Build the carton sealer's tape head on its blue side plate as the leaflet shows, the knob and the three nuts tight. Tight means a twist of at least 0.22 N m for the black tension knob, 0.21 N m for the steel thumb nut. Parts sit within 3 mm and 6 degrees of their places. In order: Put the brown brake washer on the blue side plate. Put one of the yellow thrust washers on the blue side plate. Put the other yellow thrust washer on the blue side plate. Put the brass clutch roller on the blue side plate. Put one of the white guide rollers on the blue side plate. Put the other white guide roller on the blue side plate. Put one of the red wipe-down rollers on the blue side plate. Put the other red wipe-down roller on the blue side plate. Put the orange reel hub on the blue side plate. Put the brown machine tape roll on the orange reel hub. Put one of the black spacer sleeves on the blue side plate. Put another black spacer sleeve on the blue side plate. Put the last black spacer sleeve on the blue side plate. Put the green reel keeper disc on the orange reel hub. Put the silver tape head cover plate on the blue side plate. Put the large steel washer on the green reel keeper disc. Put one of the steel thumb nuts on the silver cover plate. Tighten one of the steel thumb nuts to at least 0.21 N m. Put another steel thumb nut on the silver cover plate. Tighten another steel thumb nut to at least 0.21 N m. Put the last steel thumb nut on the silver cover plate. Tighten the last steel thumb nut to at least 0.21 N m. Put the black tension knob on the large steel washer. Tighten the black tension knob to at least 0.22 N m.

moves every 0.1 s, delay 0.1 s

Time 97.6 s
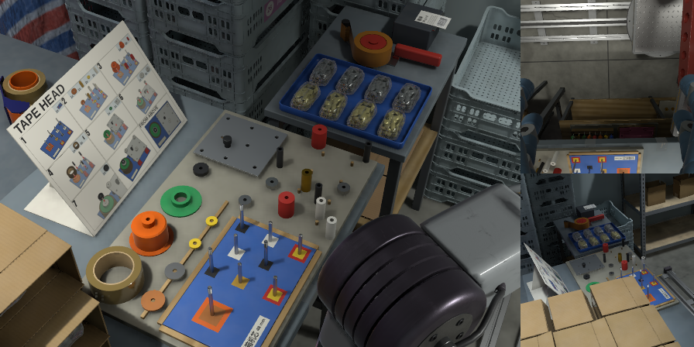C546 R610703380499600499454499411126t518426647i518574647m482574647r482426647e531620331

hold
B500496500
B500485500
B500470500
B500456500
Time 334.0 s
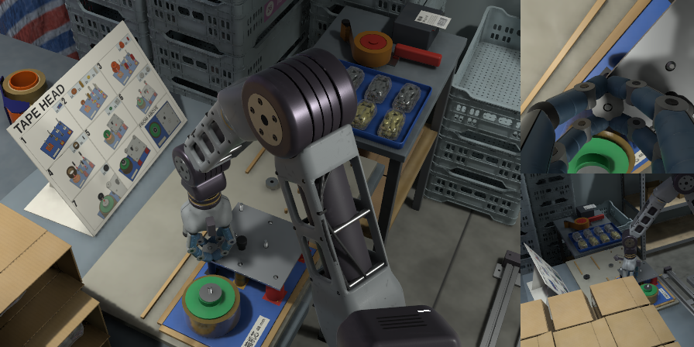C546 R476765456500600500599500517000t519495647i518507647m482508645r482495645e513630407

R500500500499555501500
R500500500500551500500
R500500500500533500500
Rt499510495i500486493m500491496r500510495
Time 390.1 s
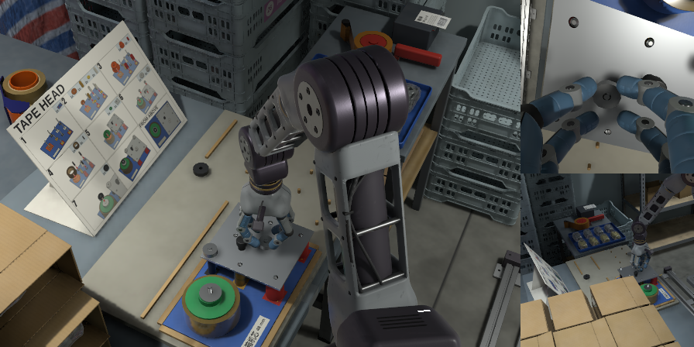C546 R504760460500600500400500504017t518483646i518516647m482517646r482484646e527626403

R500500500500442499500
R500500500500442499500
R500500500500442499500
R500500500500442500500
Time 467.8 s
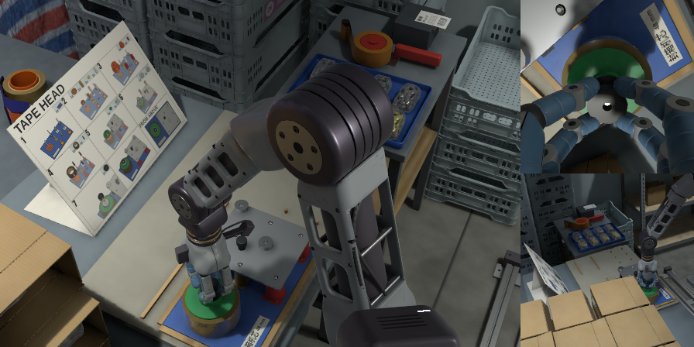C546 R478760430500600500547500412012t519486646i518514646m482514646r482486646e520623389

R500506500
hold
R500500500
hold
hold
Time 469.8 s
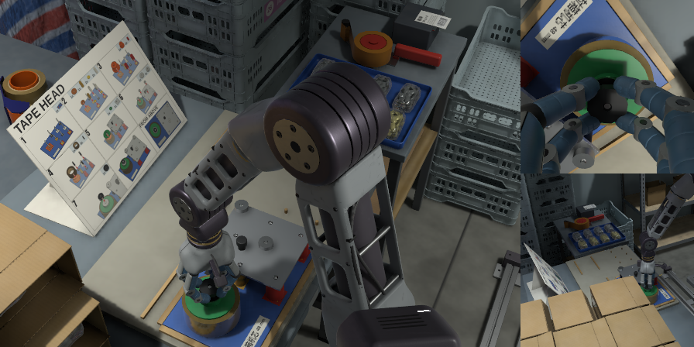C546 R478761430500600500405500470012t518486646i518514646m482515646r482486646e520623390

R500500500500555500500i501486494m501486494r501513494
R500500500500555500500i501486494m501486494r501513494
R500501500500554501500i501486494m501486494r501513494
R500500500500554501500i501486495m501486495r501513495
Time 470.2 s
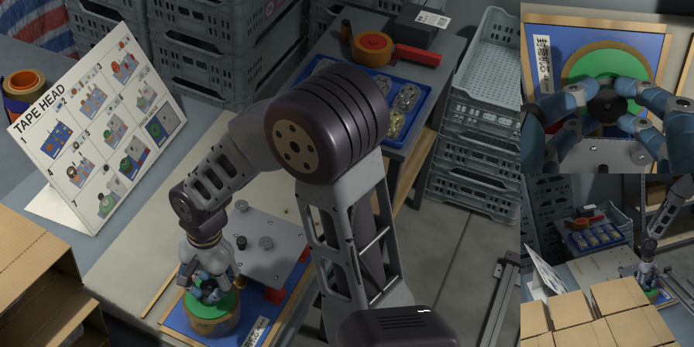C546 R478761430500600500411500546012t518486646i518514646m482515646r482486646e520623390

R500500500499555501500i501487495m501487495r501513495
R500501500499555500500
R500500500500554500500i501486494m501486494r501513494
R500500500500554500500i501486494m501486494r501513494
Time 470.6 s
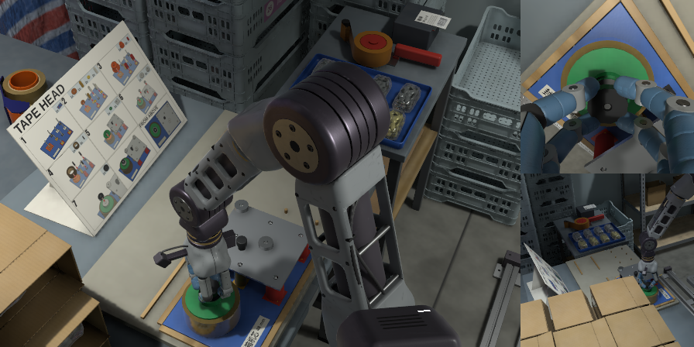C546 R478761430500600500468500595012t518486646i518514646m482515646r482486646e520623390

R500501500500555501500i501486494m501486494r501513494
R500500500500555501500i501486495m501486495r501513495
R500500500500554500500i501487495m501487495r501513495
R500500500500554500500
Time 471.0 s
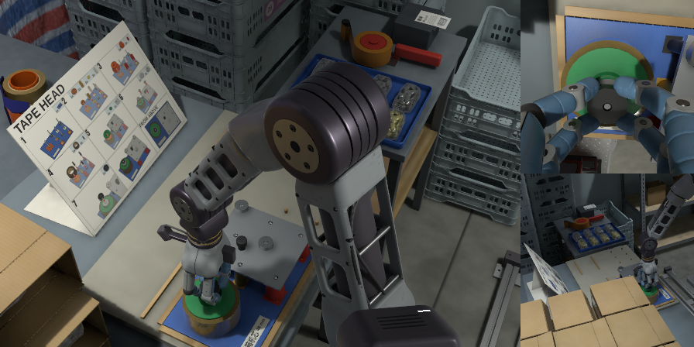C546 R478761430500600500544500590012t518486646i518514646m482515646r482486646e520623390

R500501500500555500500i501486495m501487495r501513495
R500501500500555501500i501486495m501487495r501513495
R500500500500554501500i501486495m501487495r501513495
R500500500500554500500i501486494m501486495r501513495
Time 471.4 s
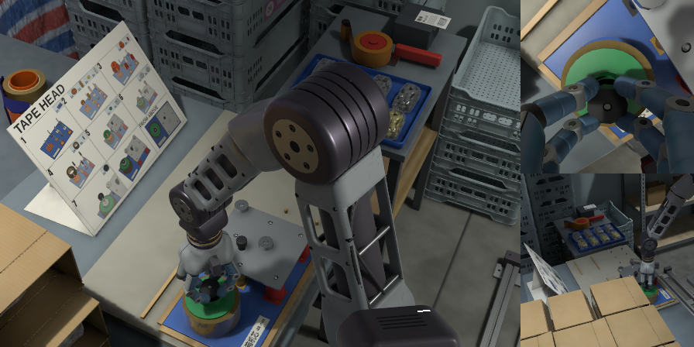C546 R478761431500600501591500542012t518486646i518514646m482515646r482486646e520623390

R500501500499555500500
R500501500499551501500
R500500500500533501500
R500500500500513500500i501487495m501487495r501513495
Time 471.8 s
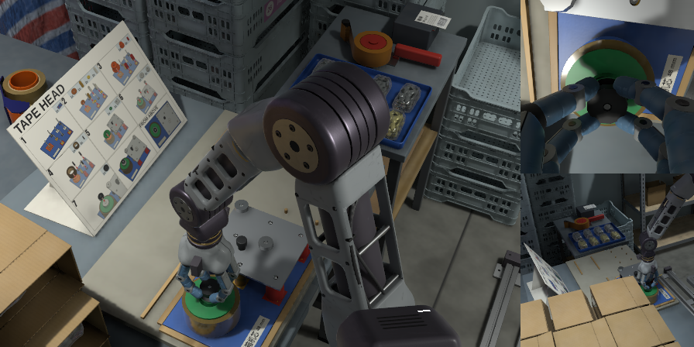C546 R478761431500600500592500462012t518486646i518514646m482515646r482486646e519623390

hold
hold
R500501500500499500500t500505498i501493497m501493497r501507497
R500501500500498500500t500499500i500499500m500499500r500501500
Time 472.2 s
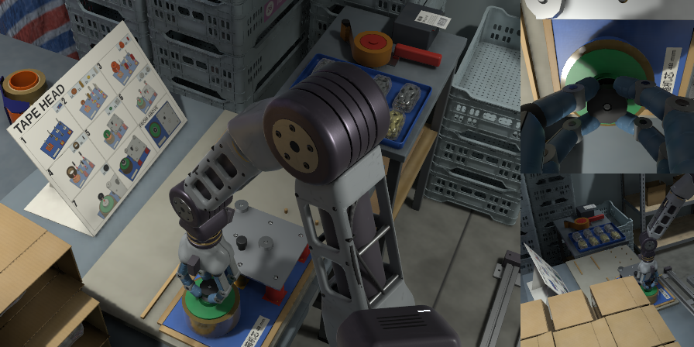C546 R478761431500600500590500457012t518486646i518514646m482515646r482486646e519623390

R500500500500494500500i500501500m500501500r500499500
R500500500500487500500t500499500
R500501500500470500500t500499500i500501500m500501500r500499500
R500501500500452500500m500501500
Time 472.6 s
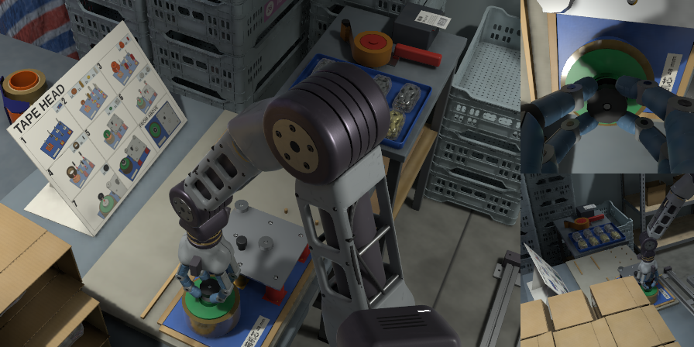C546 R478761431500600500596500470016t518484647i518516647m482516646r482483646e520623390

R500500500500442499500t500494500i500505500m500505500r500496500
R500500500501440499500t500493500i500506499m500507500r500494500
R500500500500440500500t500493500i500507499m500508500r500493500
R500500500500440500500t500497500i500503500m500505500r500496500
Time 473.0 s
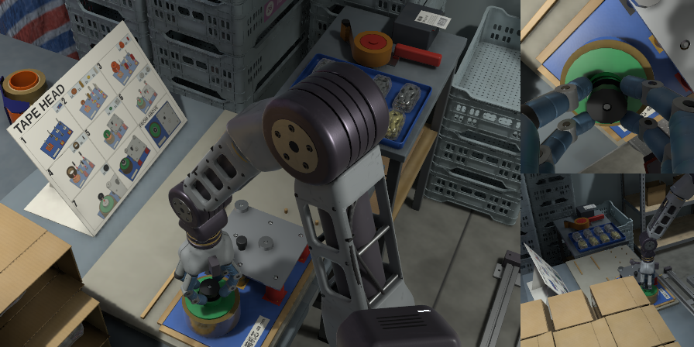C546 R478761431500600501587499549026t519478647i518521646m482521646r482479646e519623390

R500500500500440500500t500501500m500501500r500500501
R500500499500440500500i500499500m500498500r500502500
R500500500500441499500i500499500
R500500500501441499500
